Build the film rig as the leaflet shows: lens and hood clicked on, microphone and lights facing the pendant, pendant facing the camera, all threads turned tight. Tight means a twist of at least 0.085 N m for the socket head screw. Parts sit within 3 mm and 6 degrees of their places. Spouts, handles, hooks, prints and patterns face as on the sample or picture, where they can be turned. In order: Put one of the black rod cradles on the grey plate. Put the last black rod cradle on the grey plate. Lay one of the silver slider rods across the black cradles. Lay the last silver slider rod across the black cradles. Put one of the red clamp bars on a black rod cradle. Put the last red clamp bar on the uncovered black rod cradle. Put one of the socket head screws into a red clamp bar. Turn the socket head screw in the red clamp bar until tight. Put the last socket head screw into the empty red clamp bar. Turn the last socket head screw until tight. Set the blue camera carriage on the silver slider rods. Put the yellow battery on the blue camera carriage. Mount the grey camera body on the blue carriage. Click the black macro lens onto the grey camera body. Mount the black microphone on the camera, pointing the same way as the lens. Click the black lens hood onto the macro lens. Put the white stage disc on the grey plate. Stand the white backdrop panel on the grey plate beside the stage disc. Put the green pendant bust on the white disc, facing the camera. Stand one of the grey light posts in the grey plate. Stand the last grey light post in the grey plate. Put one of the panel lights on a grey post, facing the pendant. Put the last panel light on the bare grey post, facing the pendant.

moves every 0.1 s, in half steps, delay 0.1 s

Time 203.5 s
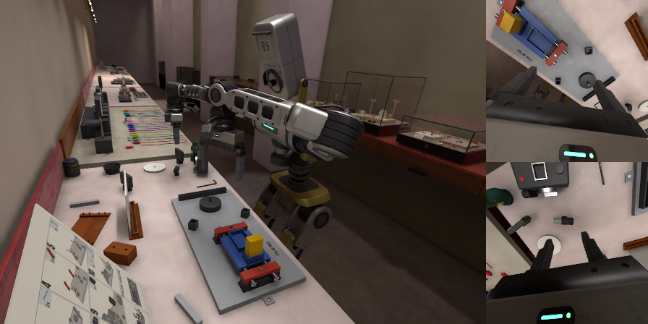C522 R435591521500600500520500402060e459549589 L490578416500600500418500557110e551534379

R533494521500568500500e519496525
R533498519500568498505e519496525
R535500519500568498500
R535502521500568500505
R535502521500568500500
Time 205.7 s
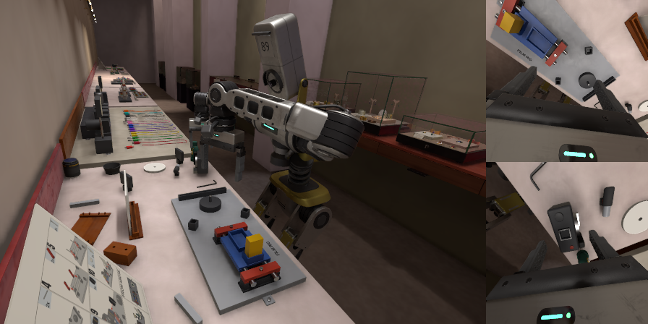C522 R459602535500600500402500483082e473556605 L490578416500600500418500557110e551534379

R500530500
R500536502
R500536500
R500536500
R500536500
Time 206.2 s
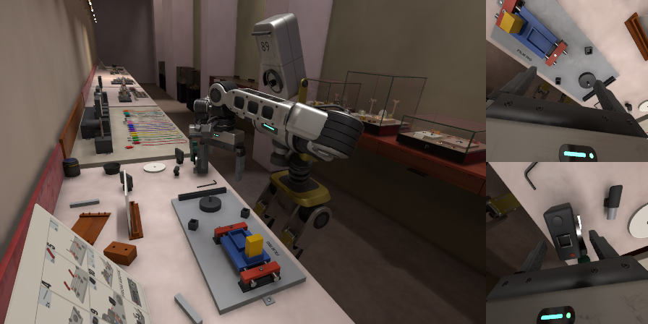C522 R459611535500600500402500483082e473558606 L490578416500600500418500557110e551534379

R502534500
R500528500e502500500
R500520500e500496500
R500510500
hold
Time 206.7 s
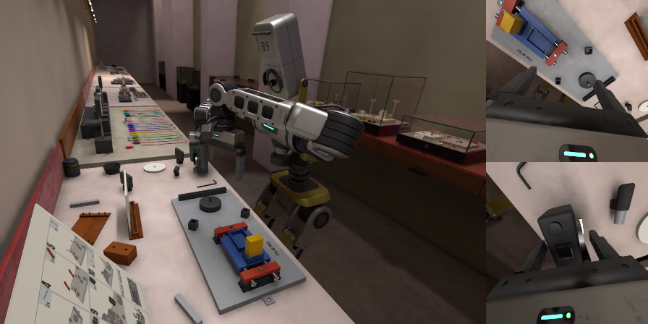C522 R459618535500600500402500483082e473558606 L490578416500600500418500557110e551534379

hold
R500500500500500498460
R500500500500500498460
R500500500500500500460
R500500500500500500490
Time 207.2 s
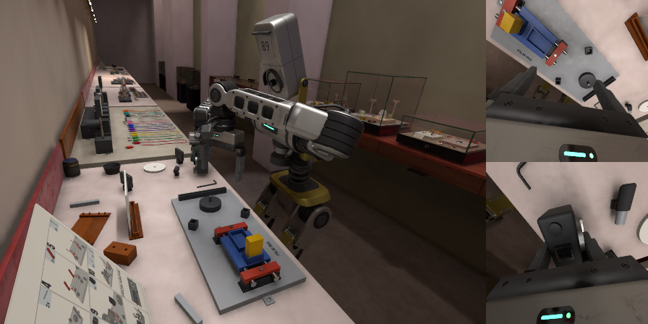C522 R459618535500600500402500483058e473558606 L490578416500600500418500557110e551534379

R500500500500500500490
R500500500500500500490
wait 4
R500490500
R500478500
R500456500
R500438500
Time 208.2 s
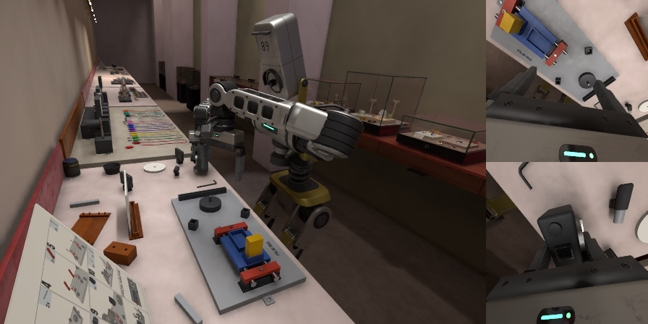C522 R459614535500600500402500483058e474558606 L490578416500600500418500557110e551534379

R500426500
R500428498
R500446498
R500466500
R500484500
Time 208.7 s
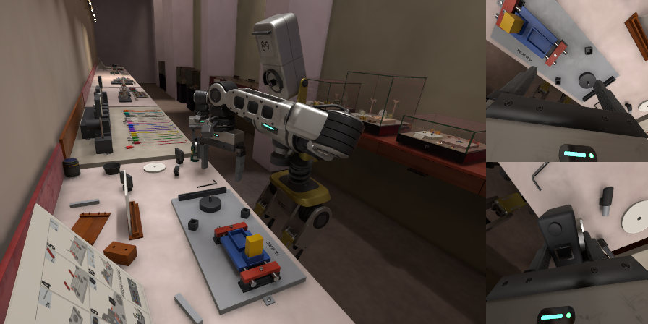C522 R459598535500600500402500483058e473555605 L490578416500600500418500557110e551534379

R500494500
R500498500
hold
B500500501
B500500508
B500500522
L502500498 B500500538
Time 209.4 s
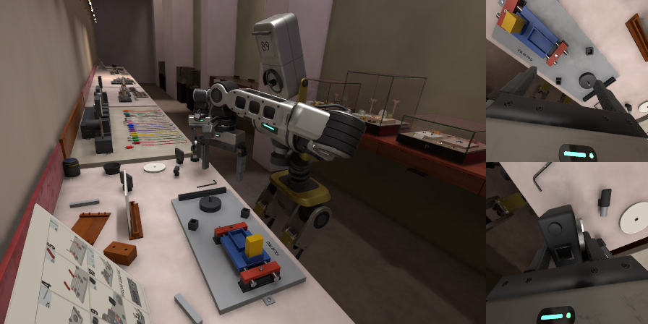C522 R458598533500600500402500480058e470554603 L492578414500600500416500554110e554534379

R500496498 B500500552
B500500562
R500498498 B500500568
R500498498 L502500500 B500500570
B500500569
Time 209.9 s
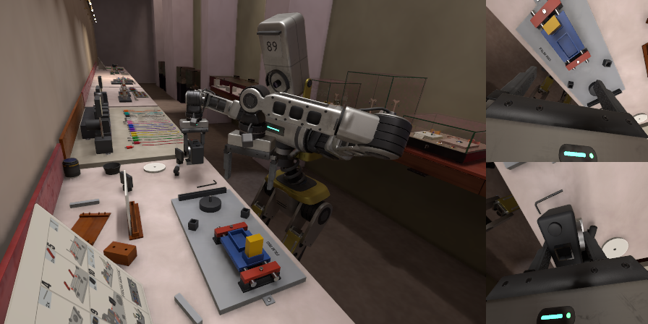C522 R454598512500600500408500460058e453554586 L511578403500600500407500536110e576534380

B500500564
B500500555
B500500543
B500500528
R500496502 L498500500 B500500512
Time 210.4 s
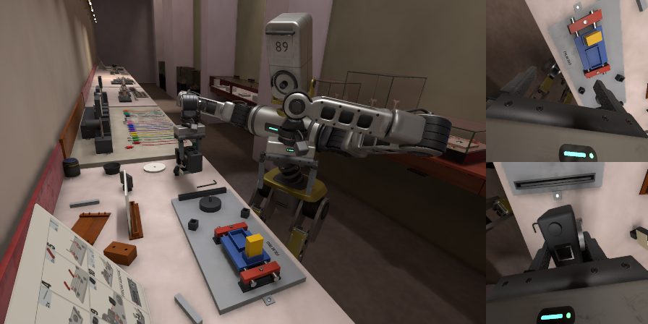C522 R454598490500600500419500442058e436554559 L534578397500600500401500516110e605534389

R500496504
hold
hold
L500500500
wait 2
R502488496500502500500 L504492498500498500500
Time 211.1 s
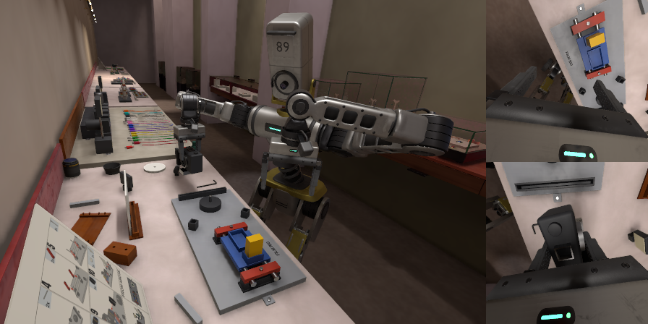C522 R454598491500600500419500442058e436554560 L533578397500600500401500515110e605534389

R506478490500504500500 L510484492500496500500
R515468474500514500500 L527480479500490500500
R527462453500524500500 L545482465500482500500
R540462429500536500500 L566488448500474500500
R550468413500546500500 L580498436500468500500
